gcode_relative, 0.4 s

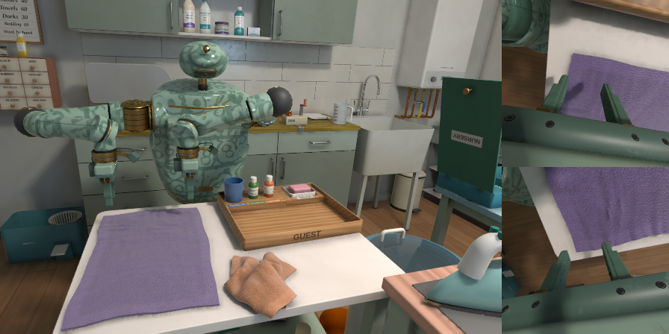R 350 -329 79, 0 0 -100, 100 -4 0, 49. L 364 -92 80, 0 0 -100, 100 -4 0, 49. Base. Camera 1315 -214 495, -89 31 -32, 32 95 4

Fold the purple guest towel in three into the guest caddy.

T1 G91 G1 X0.1 Y-0.9 Z-53.1
T2 G91 G1 X-0.6 Y0.1 Z-52.2
